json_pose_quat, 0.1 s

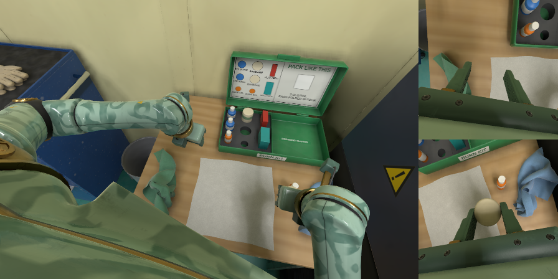R 358 -73 172, 45 12 -88, 24 -97 -1, 43. L 394 259 159, 35 6 -94, 15 -99 0, 60. Base. Head 29 54. Camera 107 34 662, 51 28 -81, 48 -88 0
{"right": {"position": [0.358, -0.073, 0.172], "rotation": [0.033, -0.963, -0.118, -0.240], "gripper": 0.043}, "left": {"position": [0.394, 0.259, 0.159], "rotation": [0.015, -0.981, -0.075, -0.178], "gripper": 0.060}, "base": [0.000, 0.000, 0.000], "head": [0.501, 0.949]}

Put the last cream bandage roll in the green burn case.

{"right": {"position": [0.357, -0.072, 0.173], "rotation": [0.033, -0.963, -0.118, -0.241], "gripper": 0.038}, "left": {"position": [0.393, 0.259, 0.159], "rotation": [0.015, -0.981, -0.075, -0.179]}, "base": [-0.006, 0.005, 0.109], "head": [0.498, 0.949]}
